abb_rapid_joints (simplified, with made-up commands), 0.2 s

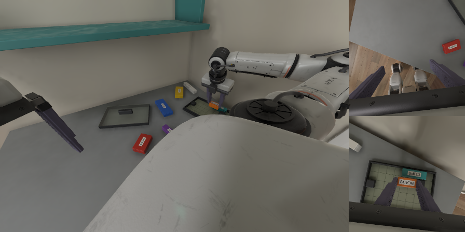R joints 81 126 -85 120 -106 88 98, 166 -640 67, -7 -33 -94, -98 21 0, 53. L joints 110 6 -79 90 -70 102 -92, 371 -34 225, 0 0 -100, 0 -100 0, 128. Torso joints 330. Base. Head -62 43. Camera 109 -73 455, 35 -65 -68, -88 -47 0
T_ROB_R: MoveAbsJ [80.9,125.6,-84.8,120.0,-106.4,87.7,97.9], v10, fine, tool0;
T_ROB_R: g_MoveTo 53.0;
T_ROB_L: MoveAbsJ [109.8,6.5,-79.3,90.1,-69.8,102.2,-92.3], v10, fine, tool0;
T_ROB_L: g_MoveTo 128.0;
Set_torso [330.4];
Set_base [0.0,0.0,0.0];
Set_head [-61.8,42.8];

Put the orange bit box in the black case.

T_ROB_R: MoveAbsJ [80.5,126.2,-85.2,120.7,-106.8,87.9,99.5], v40, fine, tool0;
T_ROB_R: g_MoveTo 47.1;
Set_base [-0.2,0.0,0.0];
